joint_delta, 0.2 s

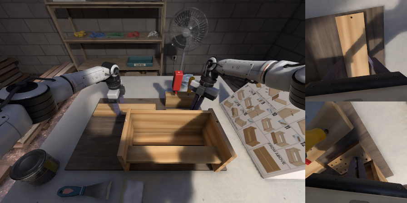R joints 94 23 -121 46 -49 80 60, 566 -211 65, -21 22 -95, -71 -71 0, 6. L joints 83 13 -99 36 -86 78 -66, 632 190 26, 0 0 -100, 100 0 0, 90. Torso joints 318. Base. Head 0 43. Camera 153 0 533, 73 0 -68, 0 -100 0

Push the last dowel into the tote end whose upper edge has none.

R510502502503500508504494 L500500500500500500500490 B500500500 E501500
